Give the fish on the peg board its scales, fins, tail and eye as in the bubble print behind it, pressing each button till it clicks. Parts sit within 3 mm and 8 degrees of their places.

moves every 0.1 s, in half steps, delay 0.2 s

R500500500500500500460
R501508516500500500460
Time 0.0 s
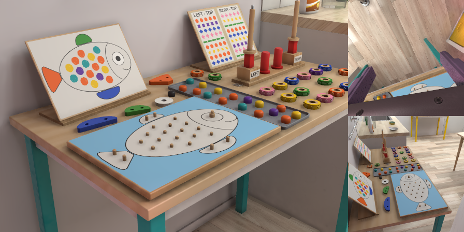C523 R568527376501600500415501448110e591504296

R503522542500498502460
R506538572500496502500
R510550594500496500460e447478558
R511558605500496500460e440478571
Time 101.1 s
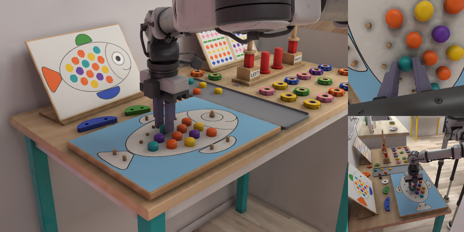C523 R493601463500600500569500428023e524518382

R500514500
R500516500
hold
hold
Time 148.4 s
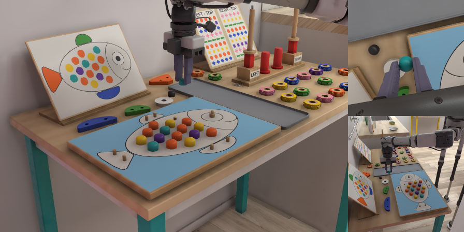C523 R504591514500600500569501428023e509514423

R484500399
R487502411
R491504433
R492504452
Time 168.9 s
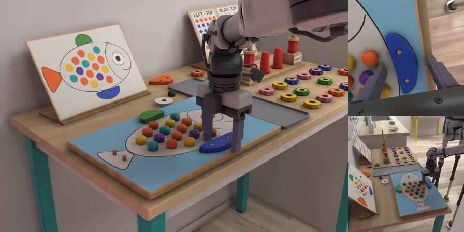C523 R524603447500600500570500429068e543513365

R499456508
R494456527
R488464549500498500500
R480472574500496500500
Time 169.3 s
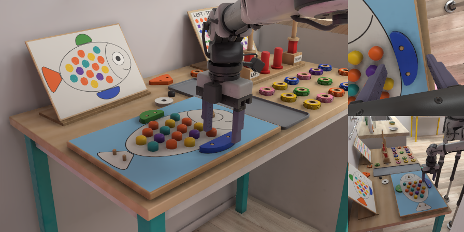C523 R523596449500600500570500429068e542508366

R475478590
R472490601500496500500
R472500605500496500500
R472508605500496500500
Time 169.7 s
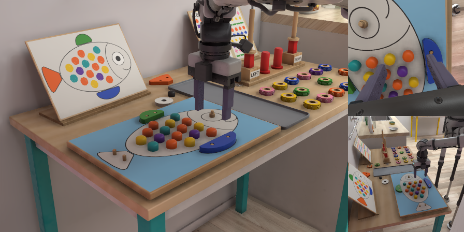C523 R518591468500600500572500430068e527508382

R470508605
R470504605500498500500
R472502605500496500500
R472500607
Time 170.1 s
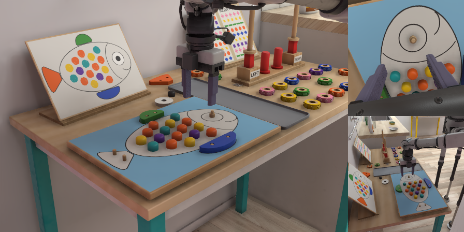C523 R512592490500600499573499432068e514511404

R472500607502498502500
R472500605502496502500
R472502605
R472504607
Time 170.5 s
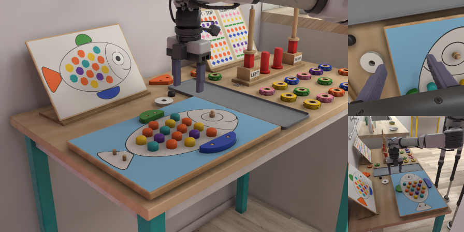C523 R506592513500600500575499434068e509514426

R472508607500496500500
R472514605
R470520603502496502500
R470522603
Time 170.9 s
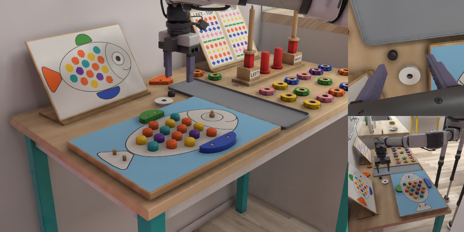C523 R500594536501600499577499436068e508519449

R468518599500496502500
R467512591
R468506577
R473498558
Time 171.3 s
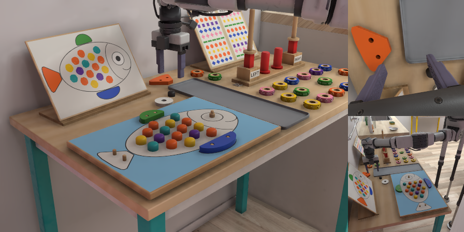C523 R494597557501600499578499438068e515526471

R479494538500498502500
R487494519
hold
hold
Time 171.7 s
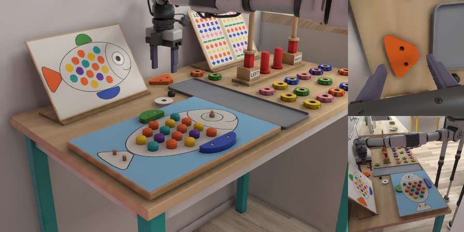C523 R490597567501600499579499439068e521528483

hold
hold
R498522500
R498544500
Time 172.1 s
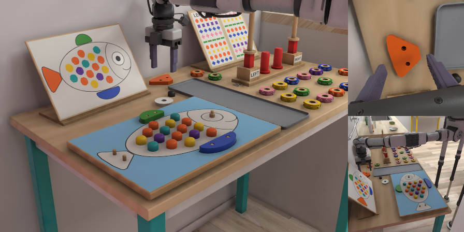C523 R490597566501600500579499439068e521528483

R500546502
R500534502
R500522500
R500514500
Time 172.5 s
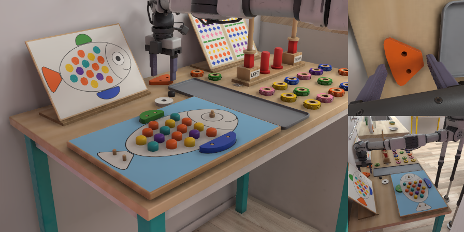C523 R489605567500600499579499439068e521532484

hold
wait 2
R500500500500500500460
R500500500500500500460
R500500500500500500460
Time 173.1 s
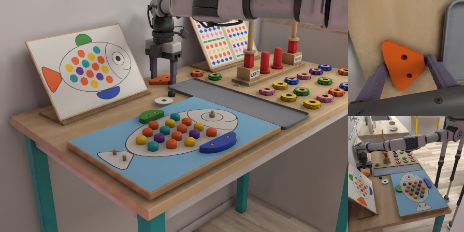C523 R489607567500600500579499439068e521533484

R500500500500500500460
R500500500500500500490
R500500500500500500490
R500488500500500500490
R500468500
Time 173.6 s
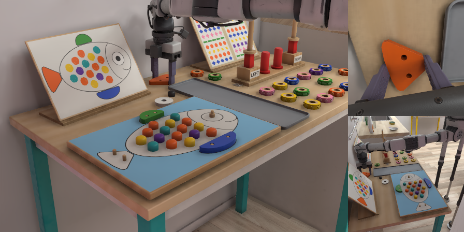C523 R489607567500600500579499439057e521533484

R507458489502496500500
R520462472502492500500
R524470450502486500500
R526480428502480498500
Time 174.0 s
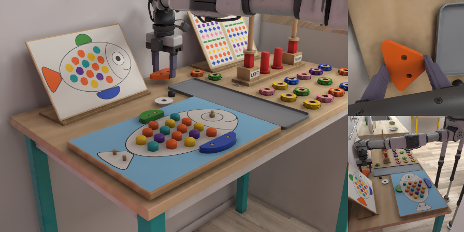C523 R491600564500600501581500441057e518528479

R519486412500474498500
R506490405500470498500
R492490402500468498500
R482488401500468498500
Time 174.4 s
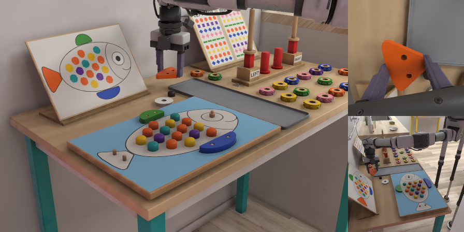C523 R495596547500600501590501456057e510522459

R476486402498470498500
R474488404498470498500
R472490404500470500500
R472490404500470500500
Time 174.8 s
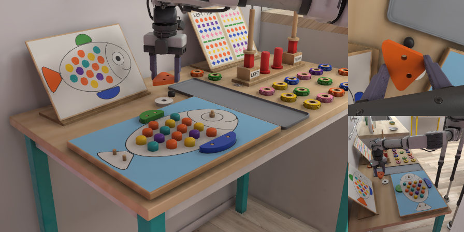C523 R491593526500600501598500478057e508517439

R474492404498470500500
R476494404498470498500
R476496402500470498500
R478498401500470500500
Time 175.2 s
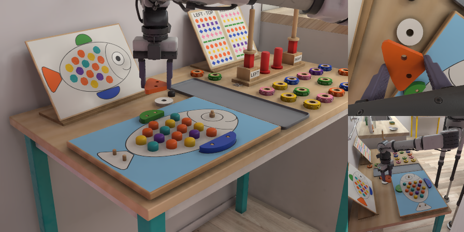C523 R485592505500600500600500501057e509514420

R480500403500470500500
R480502403498470500500
R478502403498470500500
R478502403500470500500
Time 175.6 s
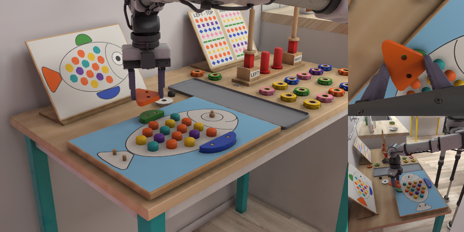C523 R481592484500600500597500523057e515511403

R480502401500470498500
R480502401500470498500
R480502403498470500500
R478502403498470500500
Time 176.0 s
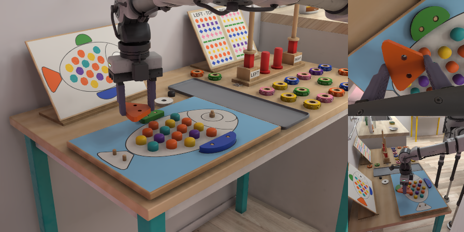C523 R477592462500600500590499545057e522510388

R478502407500472500500
R481502415500474500500
R484502431500478500500
R488502447498484500500
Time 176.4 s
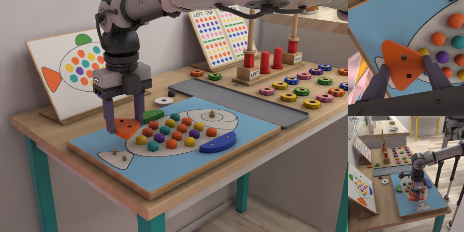C523 R472592443500600500578500562057e530509378

R491500465498490500500
hold
R500500498
R500500502500500500500
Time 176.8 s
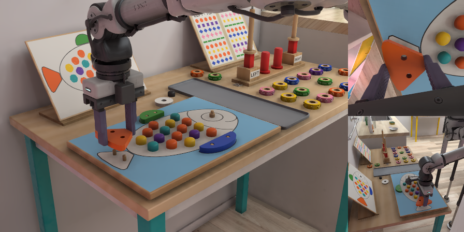C523 R471593434500600500573500569057e533509375

hold
R502508500
R504522500
R504530500
R502530502
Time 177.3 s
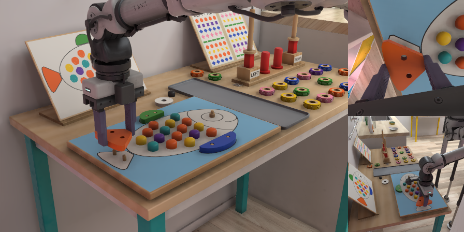C523 R471594434500600500572500569057e532510375

R502526502
R500520500
R500514500
R500518500
